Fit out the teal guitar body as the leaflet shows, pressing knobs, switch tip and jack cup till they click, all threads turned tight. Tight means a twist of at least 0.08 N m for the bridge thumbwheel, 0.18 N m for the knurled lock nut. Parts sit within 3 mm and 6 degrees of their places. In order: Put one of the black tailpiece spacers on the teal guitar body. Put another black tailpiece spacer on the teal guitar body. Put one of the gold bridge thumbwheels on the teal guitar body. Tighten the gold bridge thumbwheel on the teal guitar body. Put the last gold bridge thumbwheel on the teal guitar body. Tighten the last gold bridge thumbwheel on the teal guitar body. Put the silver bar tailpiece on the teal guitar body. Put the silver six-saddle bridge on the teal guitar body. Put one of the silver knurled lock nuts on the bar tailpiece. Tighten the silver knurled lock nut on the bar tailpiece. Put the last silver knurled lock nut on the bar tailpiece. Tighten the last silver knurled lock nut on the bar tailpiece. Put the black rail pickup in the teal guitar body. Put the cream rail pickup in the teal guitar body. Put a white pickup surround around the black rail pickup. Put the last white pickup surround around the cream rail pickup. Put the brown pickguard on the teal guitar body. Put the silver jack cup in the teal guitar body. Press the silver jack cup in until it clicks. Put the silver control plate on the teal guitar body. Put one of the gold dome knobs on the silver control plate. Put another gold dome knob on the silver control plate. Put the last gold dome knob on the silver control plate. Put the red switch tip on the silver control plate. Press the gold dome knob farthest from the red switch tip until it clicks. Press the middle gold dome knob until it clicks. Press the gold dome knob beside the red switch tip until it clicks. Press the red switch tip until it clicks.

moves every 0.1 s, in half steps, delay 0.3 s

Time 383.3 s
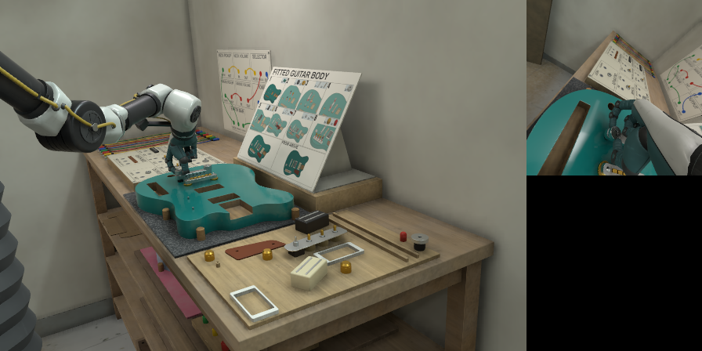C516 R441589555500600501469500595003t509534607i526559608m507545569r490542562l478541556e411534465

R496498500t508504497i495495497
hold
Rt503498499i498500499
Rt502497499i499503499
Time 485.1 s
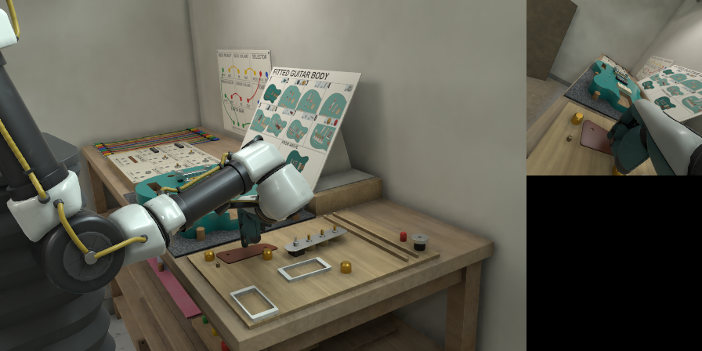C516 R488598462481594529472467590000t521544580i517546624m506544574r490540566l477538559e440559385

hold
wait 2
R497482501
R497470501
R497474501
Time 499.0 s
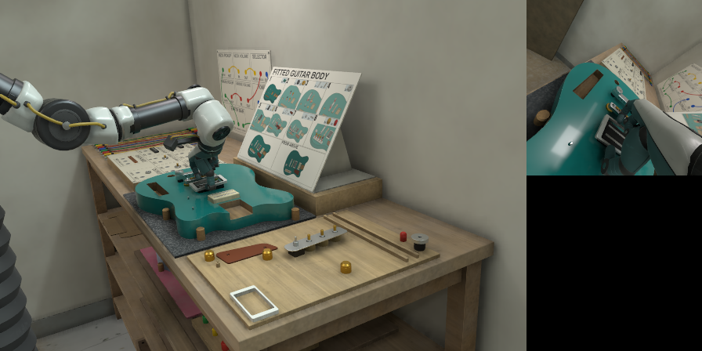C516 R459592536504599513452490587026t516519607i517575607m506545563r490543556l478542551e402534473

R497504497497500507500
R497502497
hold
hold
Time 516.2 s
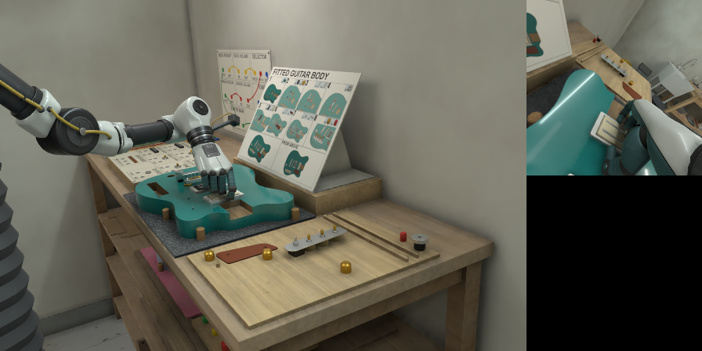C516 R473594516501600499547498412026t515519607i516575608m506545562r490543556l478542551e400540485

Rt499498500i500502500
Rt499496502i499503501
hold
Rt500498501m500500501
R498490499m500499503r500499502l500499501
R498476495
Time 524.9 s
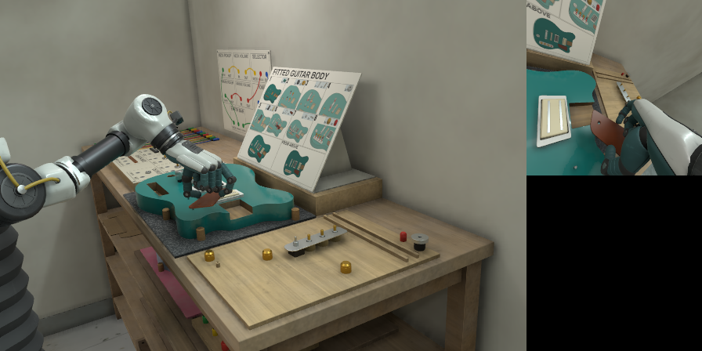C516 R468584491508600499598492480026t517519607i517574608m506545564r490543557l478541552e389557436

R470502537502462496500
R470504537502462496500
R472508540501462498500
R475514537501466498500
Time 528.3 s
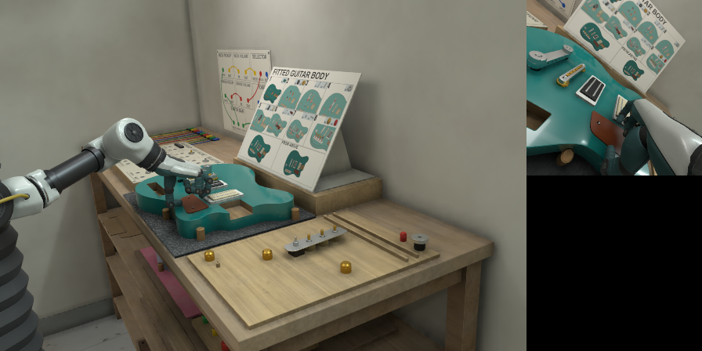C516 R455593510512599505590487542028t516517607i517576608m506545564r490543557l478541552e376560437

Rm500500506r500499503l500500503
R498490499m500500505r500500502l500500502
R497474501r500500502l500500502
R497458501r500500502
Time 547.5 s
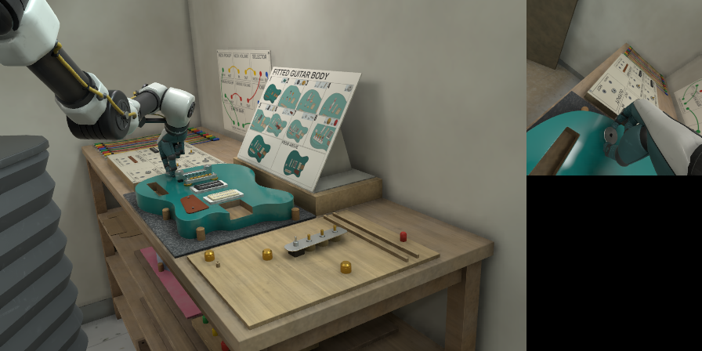C516 R431589571500600500452500588016t515526624i515569626m507545562r490543556l478542551e422532475

Ri499500500r500499504l500499503
R497490497t500499500i500501500m500500506r500498507l501498505
R498476499m500500506r500499504l500500503
R498472499m500500505r500500504l500500503
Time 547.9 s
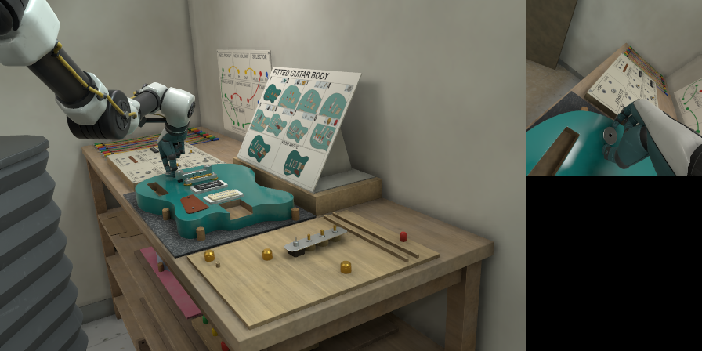C516 R431589571500600500452500588021t515522624i515572625m507544566r490542558l478541553e422532475

Rm500500504r500500502l500500502
Rr500500502
Rr500500502
Rr500499501l501500501
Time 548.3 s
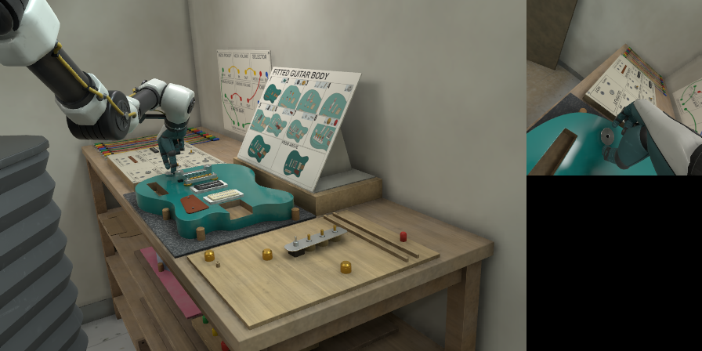C516 R432586571500600500452500588022t515521624i515573625m507544573r490541563l478540557e421532475

Rt500506500i500495500r500499501l501499501
Rt500512500i500489500
Ri500489500
Rt500504499i500496499
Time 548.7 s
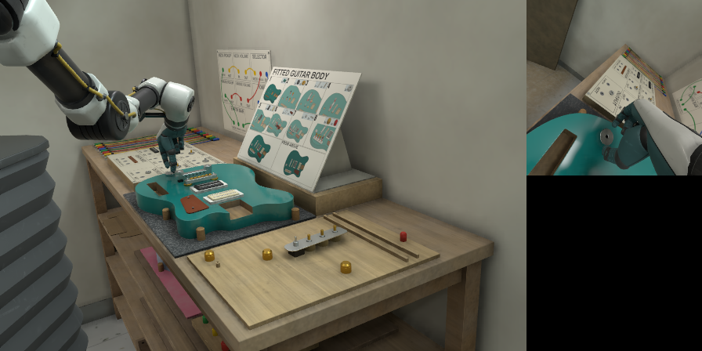C516 R431586571500600500452500588020t515522624i515572625m507544574r490540566l479539559e421532475

Rt500502500i500496500
Rt500502499i500497499
Rt500506498i501493498m500500498r500501498l500501498
Rt499500500i500499500m499500500r499500500l500501500
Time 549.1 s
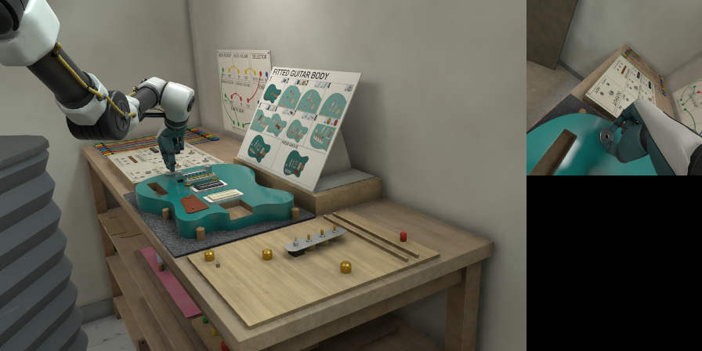C516 R431586571500600500452500588006t515532624i515563625m507544574r490540566l479539559e422532475

Rt500502500i500497500m500500499r500500499
Rt500497501i499503501m500500501r500500501l500500501
Rt501504499i501497499m500500499r500500499l500499500
Rt500499501i500502501m500500501r500500501l500499501
hold
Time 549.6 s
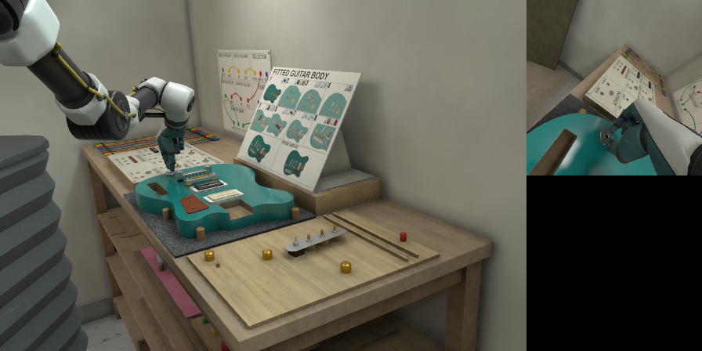C516 R431586571500600500452500588002t515534624i516558625m506544574r490540565l479539559e422532475

R496498498i499503501
R496502498500502500500
R496512498
R498518499
R498520499
R500526496
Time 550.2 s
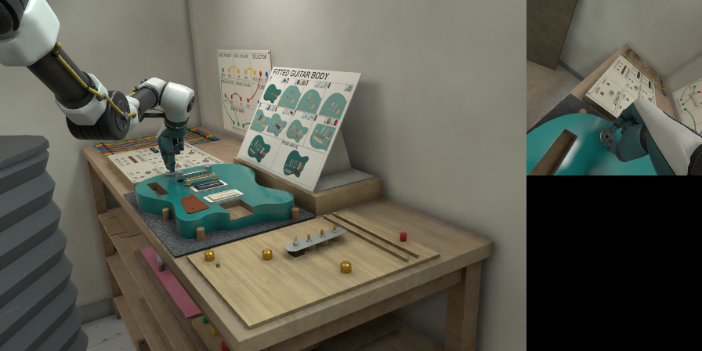C516 R431586571500600500453500588003t515534625i516560625m506544574r490540566l478539560e421532475

R499532493
R499538493t500502499i499504501
R501544494t500503499
R501548494i499505502
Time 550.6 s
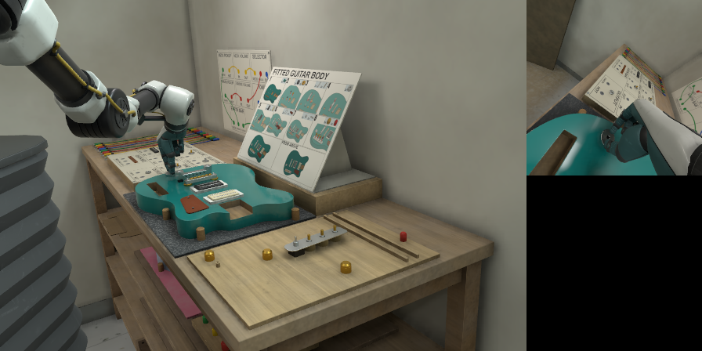C516 R431588571500600501453499588004t515532625i516558624m506544574r490540566l478539560e422531476

R501550492i499506502
R502552490t500509498i500501500m500500499r500500499l500500499
Rt500513497i500497499m500500497r500500497l501500497
R500554489t501515496i501495498
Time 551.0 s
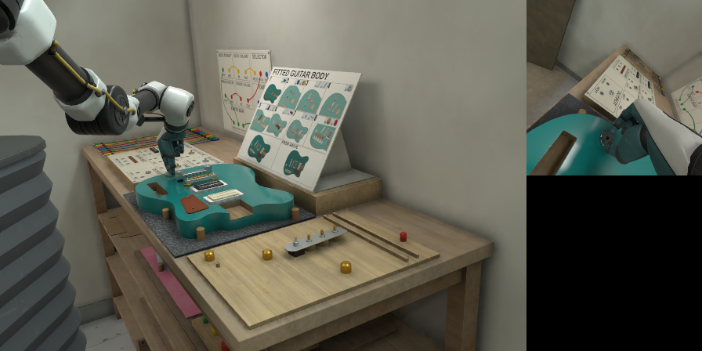C516 R431588572500600502453498588005t515530625i516556624m506544574r490540566l478539560e422530477

Rm500500497r500500497l501501497
Rm500500497r500500497l501501497
Rm500500497r500500497
hold
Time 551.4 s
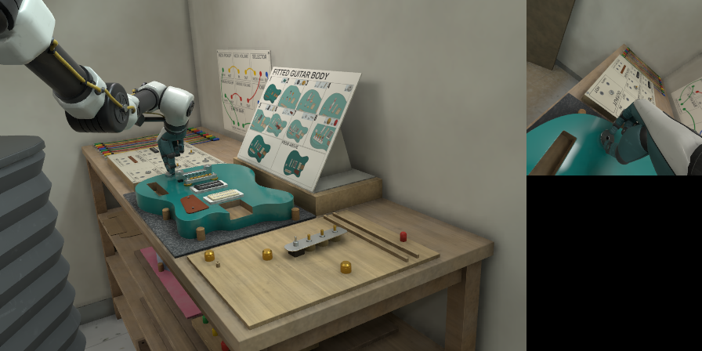C516 R431588572500600502453498588005t515530625i517556623m507544572r490540563l479539557e422529478

Ri500495499m500500497r500500497l500500498
R500546489t500513497i500496500m500500498r500500498
R500532489t500508498i499501501m500500502r500500502l500500501
R500510489t500501500i499507502m500499505r500500504l500499504
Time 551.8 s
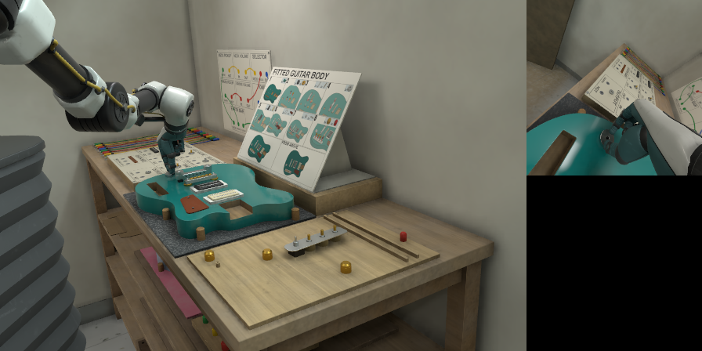C516 R431588572501600502453499588005t516530624i517556623m507544569r490540560l479540555e422529478

R500480489t500499500i499509502m500500504
R499456493i499510502
R496438498i499506501m500500502r500500502l500500502
R495448496i500502500
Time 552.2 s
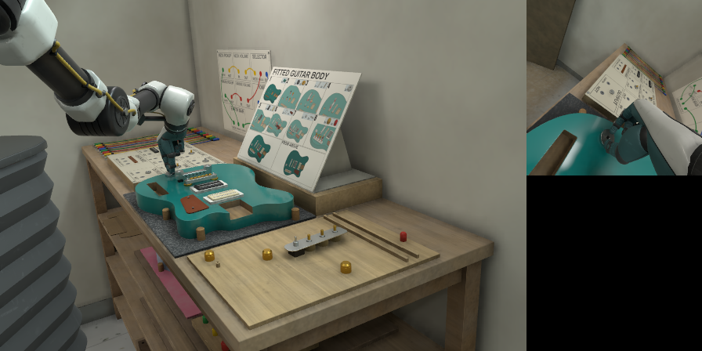C516 R431588571500600500453500588004t515531624i516558624m507544571r491540562l479539556e422530477

Ri500499500r500500502l500500502
R497492497m499500501
Rr499501501
hold
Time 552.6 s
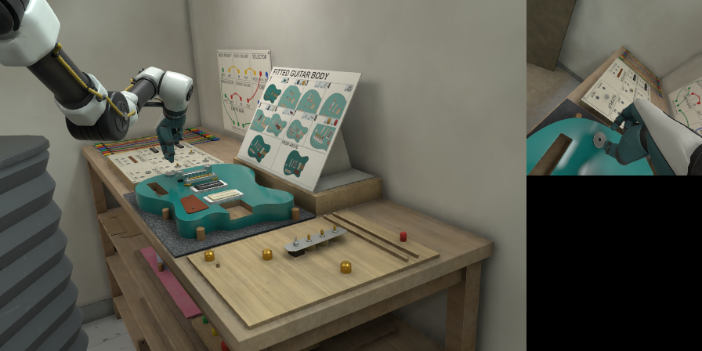C516 R431578571500600500453500588010t515529624i516566625m507544573r491540565l479539559e421532475

Rm500500501r500500501
hold
Rt499499500i499502500
Rt500490502i499512502
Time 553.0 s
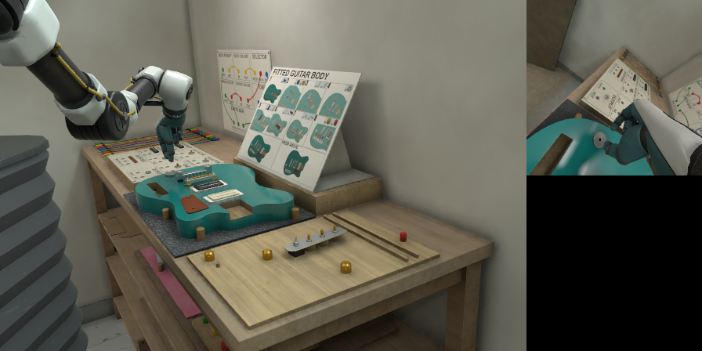C516 R431578571500600500453500588010t515529624i516565626m506544574r490540566l478539560e421532475

Rt500476502i499526502
Rt500466499i500534498
Rt500469497i501528496
hold
hold
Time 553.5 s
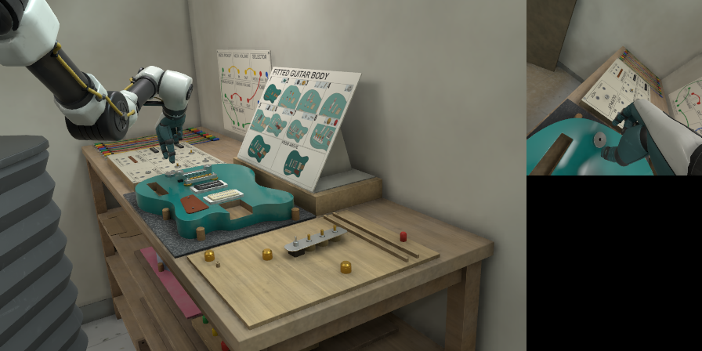C516 R431578571500600500453500588036t515513627i514585628m506544574r490540566l479539560e421532475

hold
hold
hold
hold
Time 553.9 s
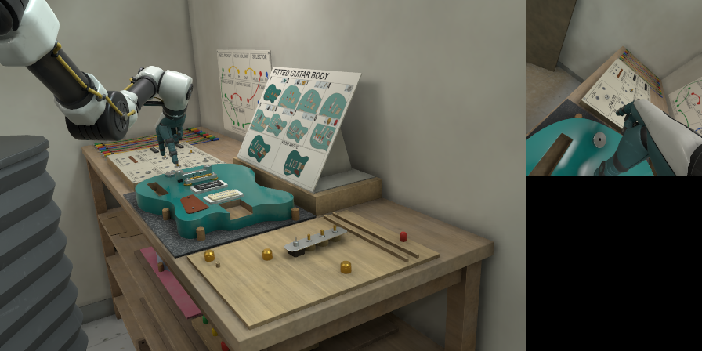C516 R431578571500600500453500588071t515488623i515604624m506544574r490540566l479539560e421532475

hold
B500500498
B500500487
B500501470
B500502454
B500502447
B501502450
B501501462
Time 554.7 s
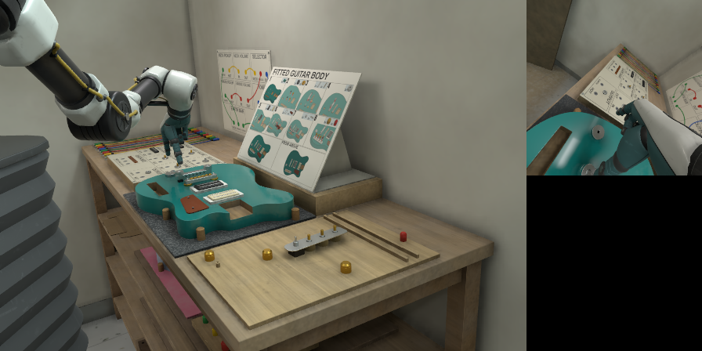C516 R438579568500600500457500590071t515488623i515604624m506544574r490540566l479539560e423532473

B500501480
hold
hold
hold
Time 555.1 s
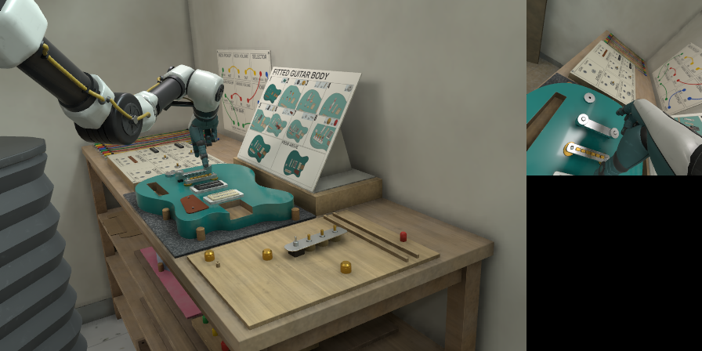C516 R458578557500600500471500596071t515488623i515604624m506544574r490540566l479539560e430532465

hold
hold
hold
hold
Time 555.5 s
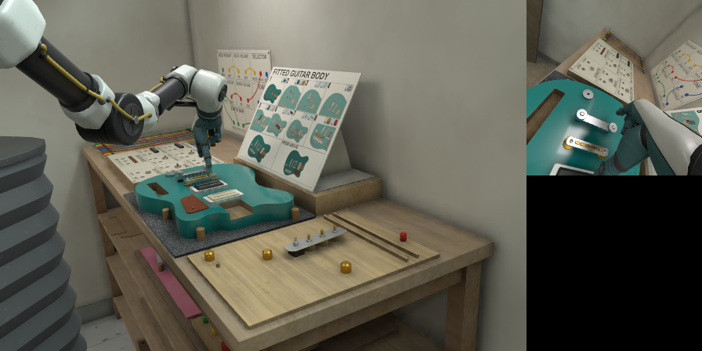C516 R458578557500600500471500596071t515488623i515604624m506544574r490540566l479539560e430532465

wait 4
R508490482500498500500t500515501i500489501
R524484460t500516500i499488501
R542484433500496500500t500514497i500487499
R554490417500492500500t500509492i500489490
R561492407500492500500t501511485i501487483
R562494405500492500500t501510486i501489485
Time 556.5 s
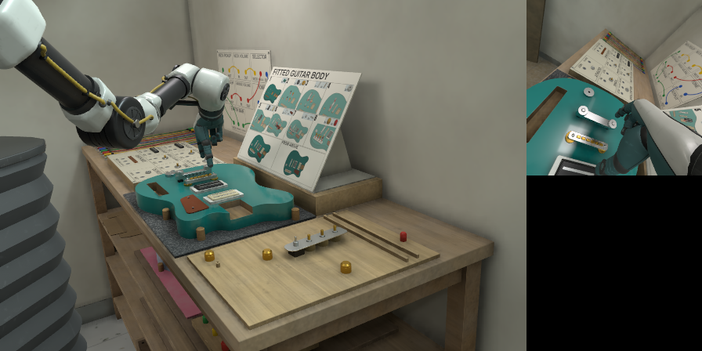C516 R461577553500600500470500595054t515500624i515595626m506544574r490540566l479539560e431534462

R562496405500492500500t500508493i500494495
R562498405499492502500t499503498i499499500m500500499r500500499l500500499
R562498405499492502500t500502498i500498498m500500499r500501500l501500500
R561500407500492500500t501502497m501500500
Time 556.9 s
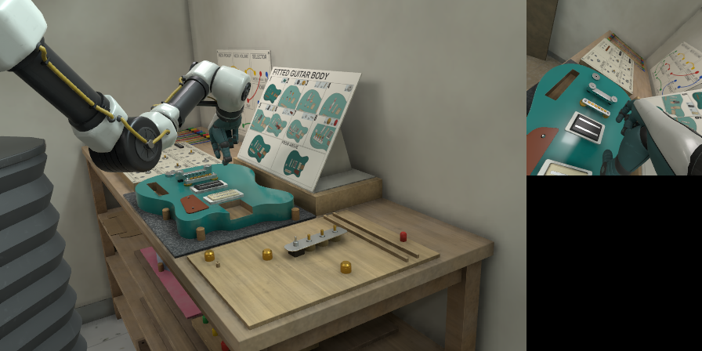C516 R474576535500600501465500594032t516514611i516578610m506544574r490540566l479539560e441542448

R563502406498492499500t501502498m500500501
R564504404498492499500i500498500
R562506405500494500500t500502500i501496500m500500499r500500499l500500499
R561508407500494500500t499500500i500499500m500500499r500499500l499500500
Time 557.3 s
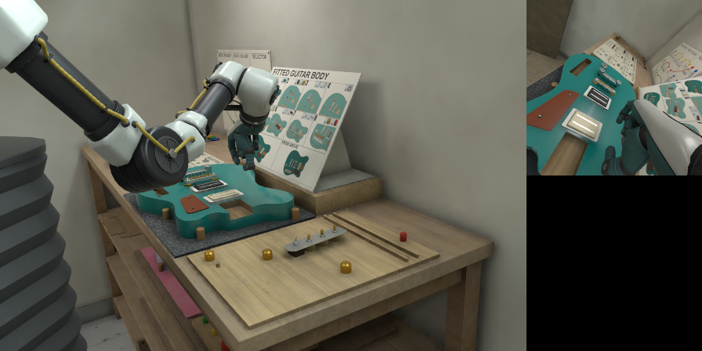C516 R487576515500600501459499591026t516518607i516575608m506544574r490540566l479539559e455545431

R562512405499492502500t500503499i500497499r500500499l500500499
R562516405499492502500t500501500i499501500m500500501r499500500l500500501
R561522407500492500500t501500500
R560530408500494500500t500499501r500500501
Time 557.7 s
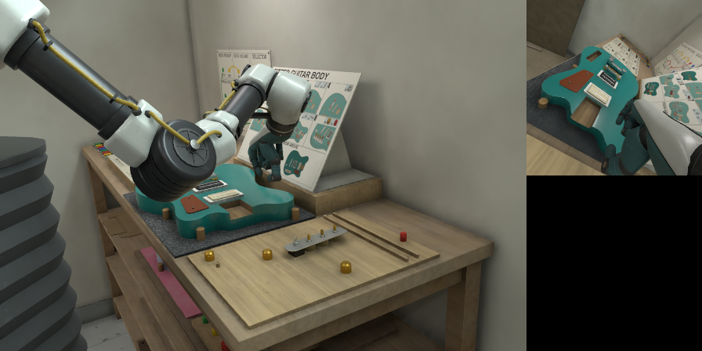C516 R501578496501600500455500589023t516520606i517572607m506544574r490540566l479539559e468540411

R557544416500494500500i500501500
R547554427500494500500
R531560448
R516554474
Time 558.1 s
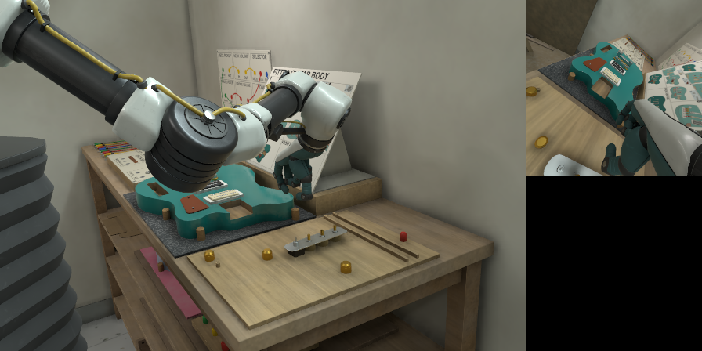C516 R515583476500600500450500587022t517521606i517573607m506544575r490540566l479539560e477530397

R503532493
R499510497499498497500
hold
hold
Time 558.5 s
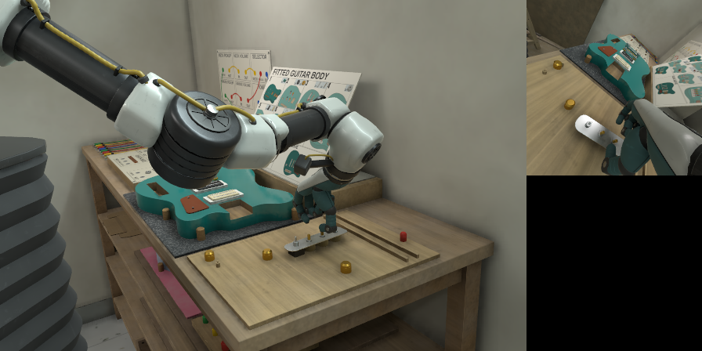C516 R523597465499600501448499585023t516521607i517574607m506544575r490540566l479539560e477530398

hold
hold
hold
hold
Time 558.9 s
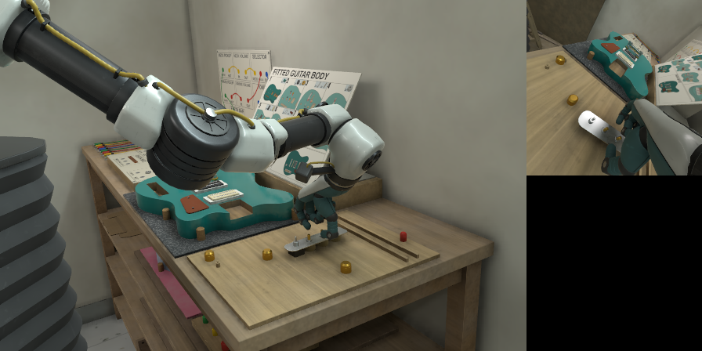C516 R523597464500600500447500585023t516521607i517574607m506544575r490540566l479539560e477530398

hold
R496510500
R495522502
R495518502
R497504501
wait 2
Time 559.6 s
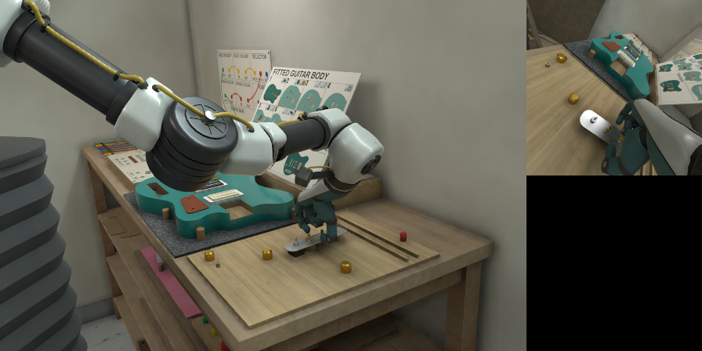C516 R522600465500600500447500585023t516521607i517574607m506544575r490540566l479539560e476532399

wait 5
Rt501505500i501495501
hold
hold
Rt500502500i500495500
Rt500499499i500498499
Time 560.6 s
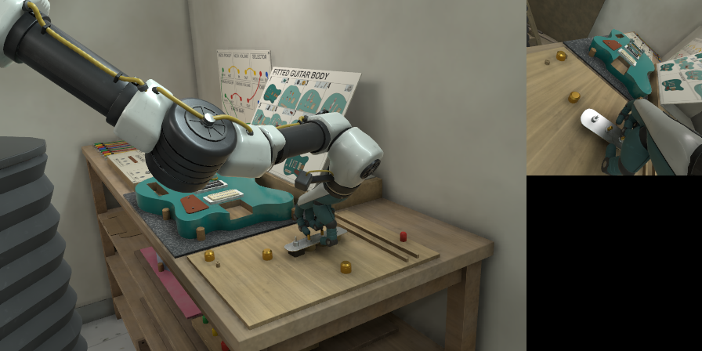C516 R522601465500600500447500585022t516521607i517573608m506544575r490540566l479539560e476532400

Rt500501499i501496498m500500498r500500498l500501498
R498488499t500502498i501497498m500500497r500500497l501500497
R497470501t500505499i500496499m500500497
R497442501i500495499m500500497r500500497l500500497
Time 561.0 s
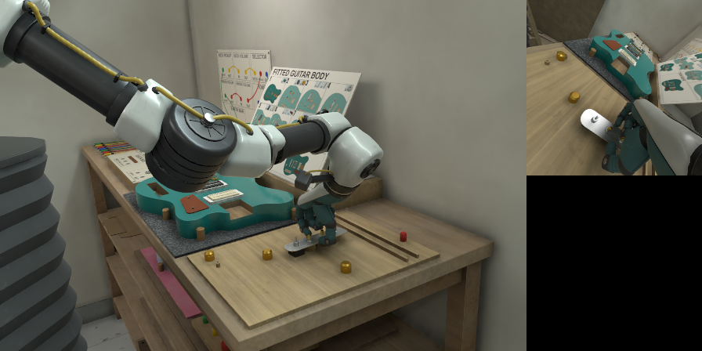C516 R522601465500600500447500585017t517523607i517568608m506544575r490540566l479539560e476532400

R498414499t500505498i501494498m500500497r500500497
R496406498t500506497i501493497m500500497r500500497l500501498
R496414498t500507497i501492497m500500497r500500497l501501498
R496440500
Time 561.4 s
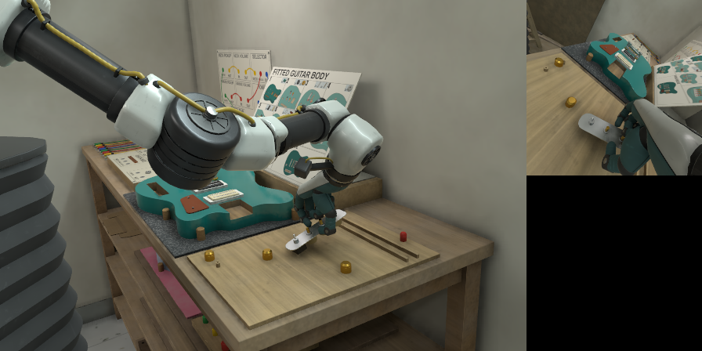C516 R522593465500600500447500585017t517524607i517568608m506544571r490540563l479539556e477530397

R497470501t500508497i502491496m500500497r500501498l500501498
hold
Rt500509497i502490496m500500497r499501498l500501498
hold
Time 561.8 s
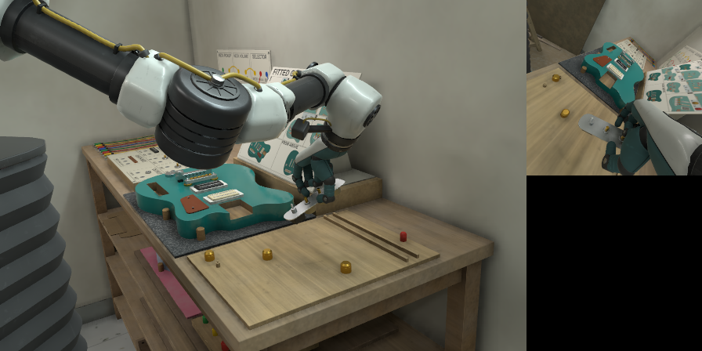C516 R522579465501600500447500585017t517524607i517568609m506544567r490540559l479540554e483521389

hold
Rm500501499r500501498 B500501506
B500504517
B500507530
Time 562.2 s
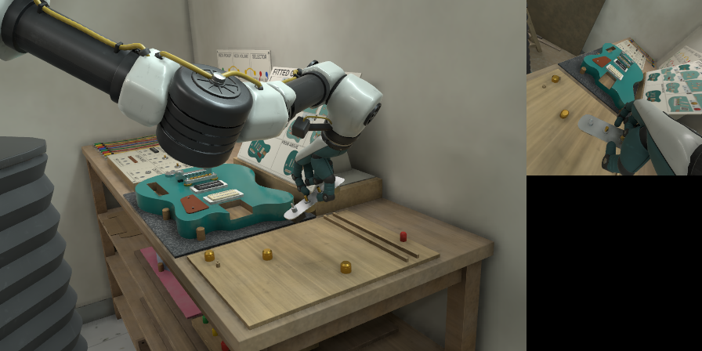C516 R522579465500600500447500585017t517524607i518568609m506544564r490541557l479541552e483521389

B500509540
B500511551
B500513560
B500514567
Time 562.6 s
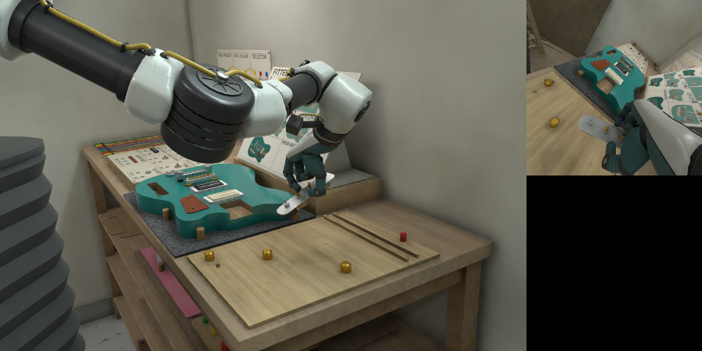C516 R516579478500600500440500580017t517524607i518568609m506545563r490542556l479541551e482521399

B500515573
B500516577
B500516576
B500517578
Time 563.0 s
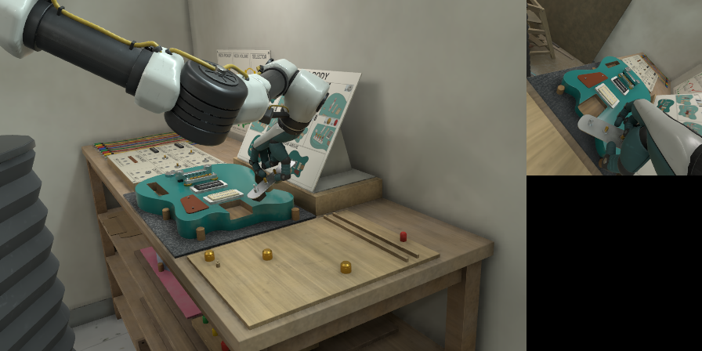C516 R496579508500600500426500567017t517524607i518568609m506545563r490542556l479541551e478521424

B500516575
B500515570
B500513563
B500512555
